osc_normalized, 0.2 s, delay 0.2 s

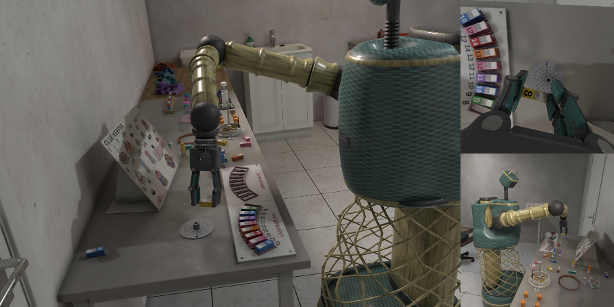R 681 110 890, 14 24 -96, 90 -44 3, 47. Base. Camera 790 1151 1449, -17 -91 -38, -97 22 -9

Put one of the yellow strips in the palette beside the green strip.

[-0.290, -0.057, -0.047, -0.044, -0.001, -0.098, 0.24, 0.000, 0.000, 0.000]
